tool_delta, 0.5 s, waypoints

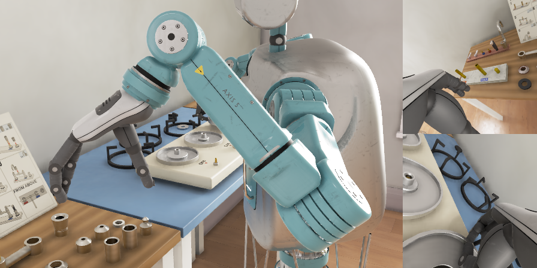R 16 557 1760, 3 100 1, -100 3 -4, 0, tips 18 37 106, 19 52 109, 6 45 63. L -137 286 619, 0 100 0, 97 0 24, 96, tips 15 12 123, 21 -106 124, 4 -106 125. Base. Camera 628, -1 33 95, 100 2 0

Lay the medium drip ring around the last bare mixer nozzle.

R494501518501499500501t501510495i502489492m500500500 L500500500 B500500500
